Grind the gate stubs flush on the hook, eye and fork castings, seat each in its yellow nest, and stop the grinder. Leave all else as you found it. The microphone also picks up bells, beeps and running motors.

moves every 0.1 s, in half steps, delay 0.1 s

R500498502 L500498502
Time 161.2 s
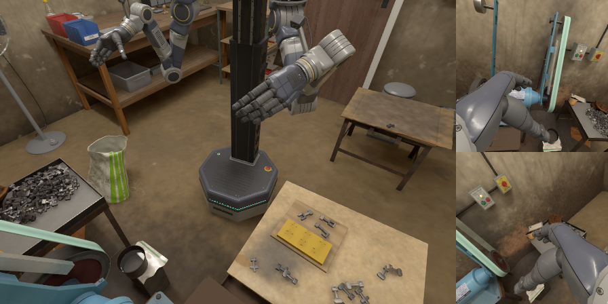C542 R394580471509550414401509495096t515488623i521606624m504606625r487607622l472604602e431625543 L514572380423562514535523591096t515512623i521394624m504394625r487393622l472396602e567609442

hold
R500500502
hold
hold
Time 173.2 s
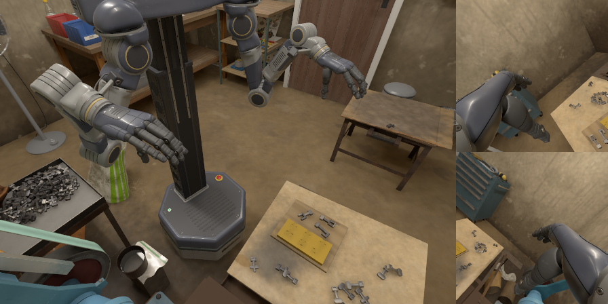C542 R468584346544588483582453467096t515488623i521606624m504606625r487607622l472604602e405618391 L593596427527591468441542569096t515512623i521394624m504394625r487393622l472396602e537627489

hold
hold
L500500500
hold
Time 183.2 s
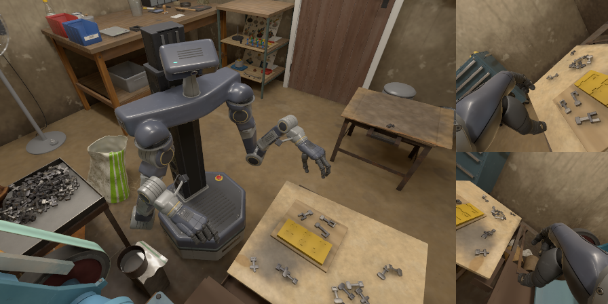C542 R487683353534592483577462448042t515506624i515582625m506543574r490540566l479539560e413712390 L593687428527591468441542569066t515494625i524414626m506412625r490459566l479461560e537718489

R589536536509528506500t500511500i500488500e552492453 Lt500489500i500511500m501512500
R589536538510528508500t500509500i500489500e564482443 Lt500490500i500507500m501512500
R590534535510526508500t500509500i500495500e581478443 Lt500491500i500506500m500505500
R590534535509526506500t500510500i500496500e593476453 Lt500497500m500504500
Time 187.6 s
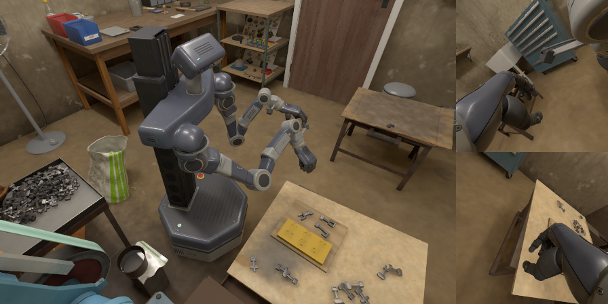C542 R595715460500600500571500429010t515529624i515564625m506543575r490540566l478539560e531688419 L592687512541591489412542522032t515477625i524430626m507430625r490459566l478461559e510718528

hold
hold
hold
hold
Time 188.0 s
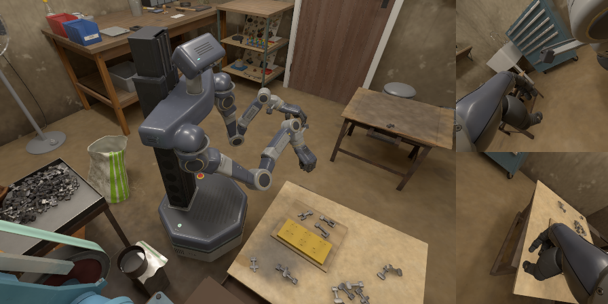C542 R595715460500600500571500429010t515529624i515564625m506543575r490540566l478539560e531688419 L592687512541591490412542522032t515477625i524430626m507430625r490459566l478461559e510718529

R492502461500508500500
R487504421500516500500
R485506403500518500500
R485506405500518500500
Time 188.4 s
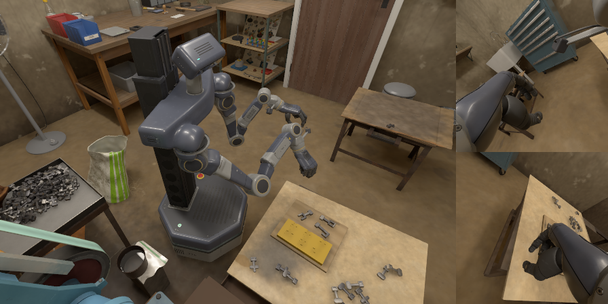C542 R593716449500600500565500424010t515529624i515564625m506543575r490540566l478539560e530691415 L592687512541591490412542522032t515477625i524430626m507430625r490459566l478461559e510718529

R486506407500518500500
R486506407500518500500e477520447
R486506407500518500500e476516450
R484508409500518500500e473516456
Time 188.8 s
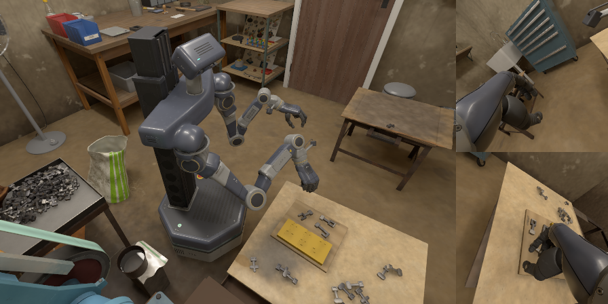C542 R591718429500600500554500416010t515529624i515564625m506543575r490540566l478539560e524697403 L592687512541591490412542522032t515477625i524430626m507430625r490459566l478461559e510718529

R486512417500516500500
R488520429498514500500
R494534456498508500500
R497542484
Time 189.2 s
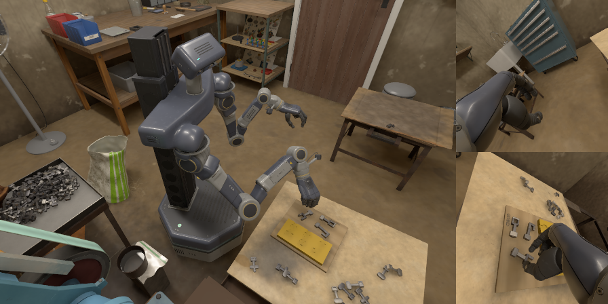C542 R588721412500600500545500410010t515529624i515564625m506543575r490540566l478539560e518701395 L592687512541591490412542522032t515477625i524430626m507430625r490459566l478461559e510718528

R497530496
hold
hold
hold
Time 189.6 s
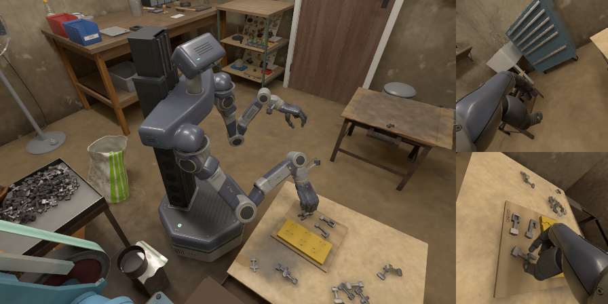C542 R588727411500600500545500410010t515529624i515564625m506543575r490540566l478539560e515703394 L592687512541591490412542522032t515477625i524430626m507430625r490459566l478461559e510718528

hold
hold
R500498502
hold
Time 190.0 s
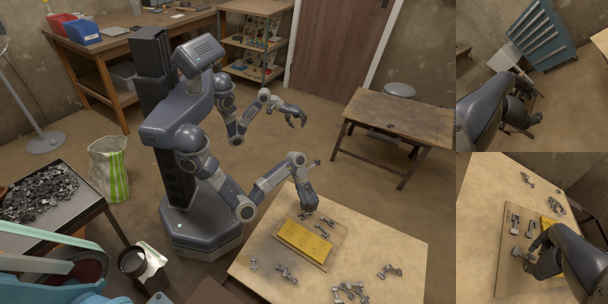C542 R588727412500600500545500410010t515529624i515564625m506543575r490540566l478539560e515703395 L592687512541591490412542522032t515477625i524430626m507430625r490459566l478461559e510718528

hold
hold
R500512488
R500524480502496500500
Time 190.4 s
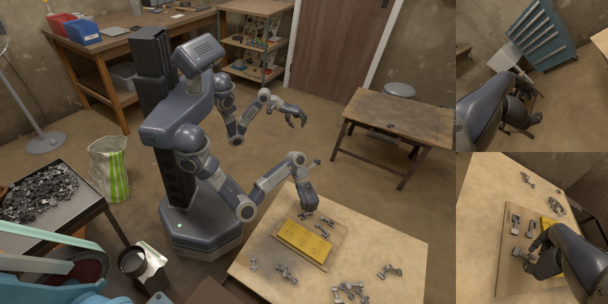C542 R588727412500600500545500411010t515529624i515564625m506543575r490540566l478539560e515703395 L592687512541591490412542522032t515477625i524430626m507430625r490459566l478461559e510718528

R501528485
R499522494
R498518498
R500516500
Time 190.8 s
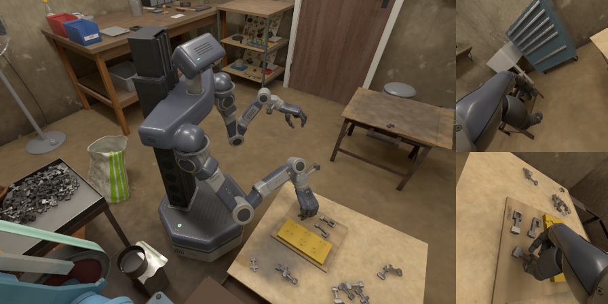C542 R588733409500600501546501411010t515529624i515564625m506543575r490540566l478539560e512705394 L592687512541591490412542522032t515477625i524430626m507430625r490459566l478461559e510718528

R500514500
R498510500
R498504500
hold
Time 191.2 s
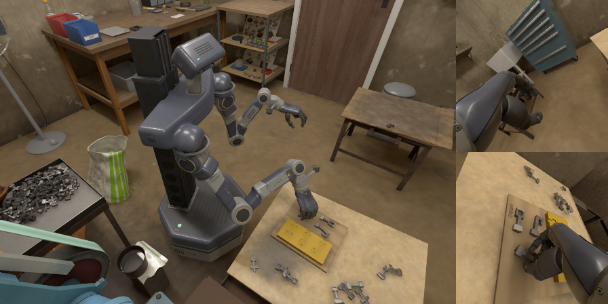C542 R588735409500600501546500411010t515529624i515564625m506543575r490540566l478539560e511706394 L591687512541591490412542522032t515477625i524430626m507430625r490459566l478461559e510718528

hold
Rt500505500i500497500
hold
Ri500496500
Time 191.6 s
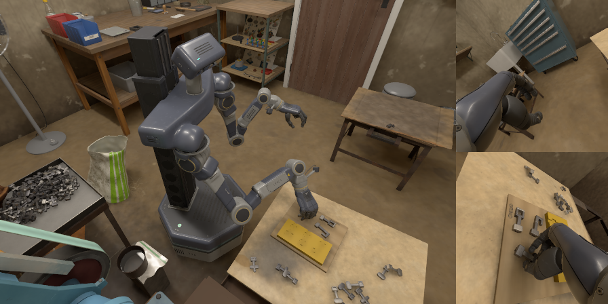C542 R589735409500600501546500411007t515531624i515564625m506543574r490540566l478539560e511706394 L591687512541591490412542522032t515477625i524430626m507430625r490459566l478461559e510718528

Rt500504500i500495500
R498502500
Rt500503500i501494500
Rt500498500i501492499
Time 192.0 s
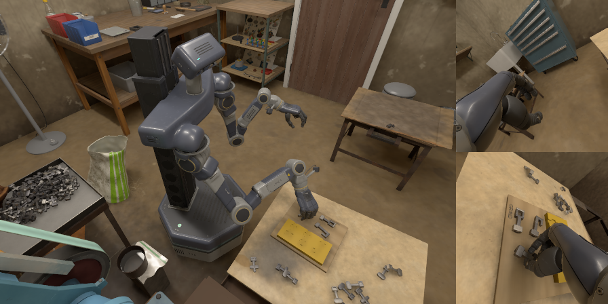C542 R589735409501600500546500411003t515535624i515562626m506543574r490540566l478539560e511706394 L591687512541591490412542522032t515477625i524430626m507430625r490459566l478461559e510718528

R498504500500500502500i501492499
Ri501491499
Ri501492499
Rt500503499i501494498
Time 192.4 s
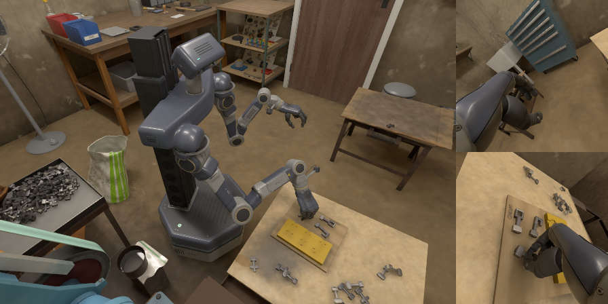C542 R589735409500600500546500411002t515533624i516558627m506543574r490540566l478539560e511706394 L591687512541591490412542522032t515477625i524430626m507430625r490459566l478461559e510718528

Rt501509498i502489496m500500498r500500498l501500498
Rt501514496i503484494m500500497r500500497
Rt501517494i503481492m500500497r500500497l501500497
Rm500500497r500500497
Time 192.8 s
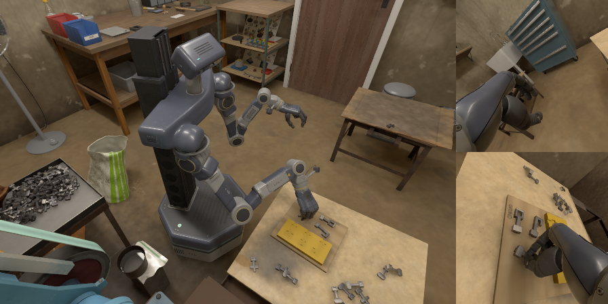C542 R589735409500600500546500411000t515536624i516556626m506543572r490540564l479539558e511706394 L591687512541591490412542522032t515477625i524430626m507430625r490459566l478461559e510718528

Rm500500497r500500497l501500497
R496502503t502515495m500500497r500500497
Rm500500497r500500497l500500498
Rm500500497r500501497l500500498
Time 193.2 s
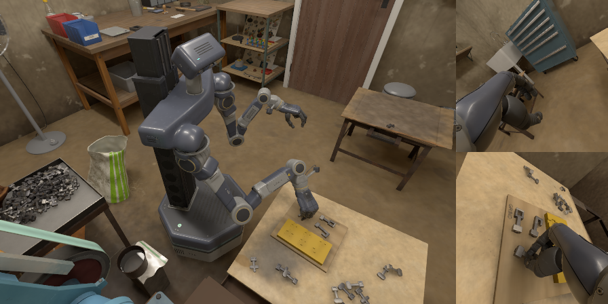C542 R589735409500600500546500411000t515536624i516556626m506543568r490540561l479539555e511706394 L591687512541591490412542522032t515477625i524430626m507430625r490459566l478461559e510718528

Ri503484494l501499500
hold
hold
hold
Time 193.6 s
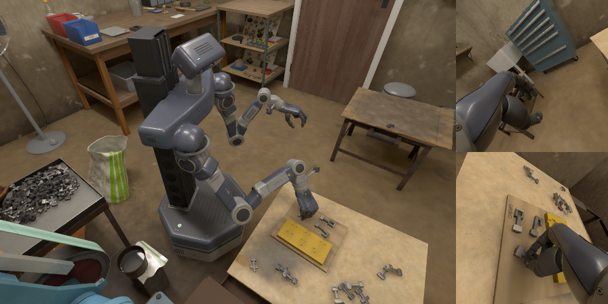C542 R589735409500600500546500411000t515536624i516556626m506544566r490541559l479539554e511706394 L591687512541591490412542522032t515477625i524430626m507430625r490459566l478461559e510718528

hold
hold
hold
hold
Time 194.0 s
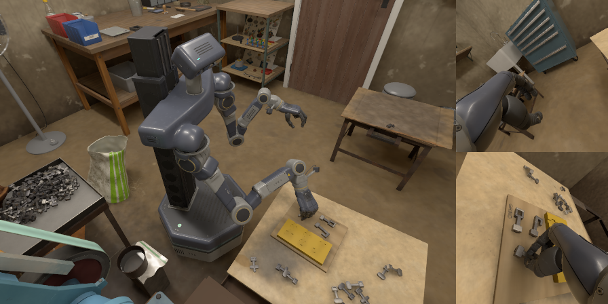C542 R588735409500600500546500411000t515536624i516556626m506543566r490541559l480539554e511706394 L591687512541591490412542522032t515477625i524430626m507430625r490459566l478461559e510718528

hold
hold
R498480502
R496460503500498500500e515488491
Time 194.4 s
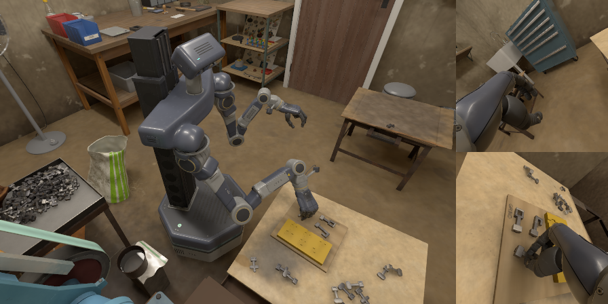C542 R588735409500600500546500411000t515536624i516556626m506543566r490541559l480539554e511706394 L591687512541591490412542522032t515477625i524430626m507430625r490459566l478461559e510718528

R496462503500488500500
R494478503500476500500
R494490503500468500500
R496494503500464500500
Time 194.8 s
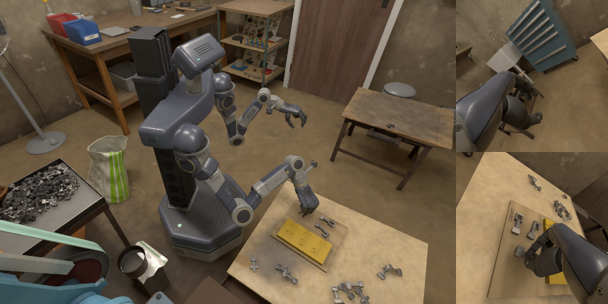C542 R588729410500600500557500418000t515536624i516556626m506543566r490541559l480539554e512705392 L592687512541591490412542522032t515477625i524430626m507430625r490459566l478461559e510718529

R498496500500462500500
R496498501502462498500
R496498503502464498500
R496498503500464500500
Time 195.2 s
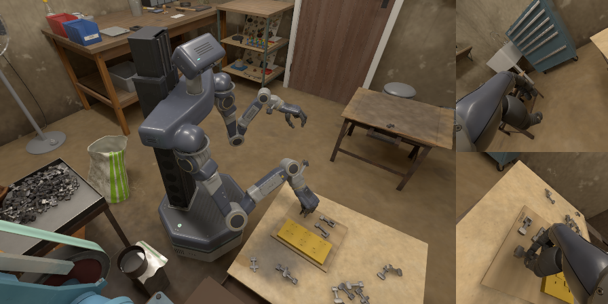C542 R587728410500600501577500437000t515536624i516556626m506543566r490541559l480539554e506707388 L592687512541591490412542522032t515477625i524430626m507430625r490459566l478461559e510718529

R498496500500462500500e480502480
R496498503500462500500
R496498503500462498500
R494498503500462498500
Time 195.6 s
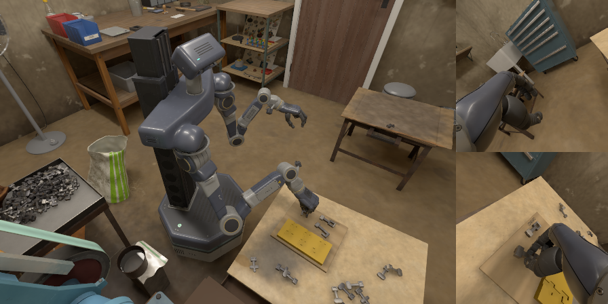C542 R587728411500600500591501458000t515536624i516556626m506543566r490541559l480539554e501708384 L592687512541591490412542522032t515477625i524430626m507430625r490459566l478461559e510718529

R496498501500464500500
R496498503500464500500
R496498503502462500500
R494498503502462500500
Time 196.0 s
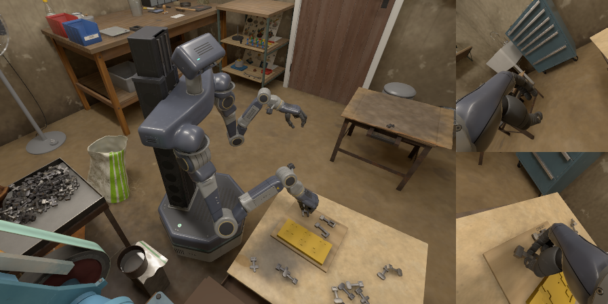C542 R586728411500600500599500488000t515536624i516556626m506543566r490541559l480539554e497709382 L592687512541591490412542522032t515477625i524430626m507430625r490459566l478461559e510718529

R496498503500462500500e492492479
R496498503500462500500
R496498503500464498500
R494498503500464498500
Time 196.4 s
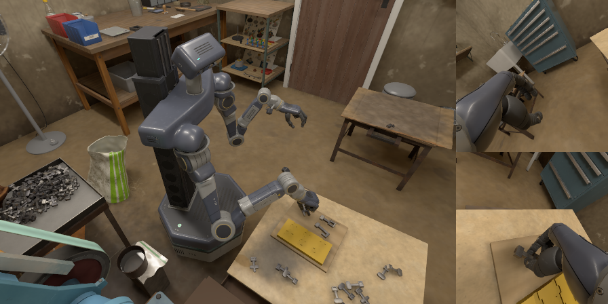C542 R586728412500600500599500514000t515536624i516556626m506543566r490541559l480539554e495708378 L592687512541591490412542522032t515477625i524430626m507430625r490459566l478461559e510718528

R494498503500462500500
R496498503500462500500
R496498503500462500500
R496500501500462500500
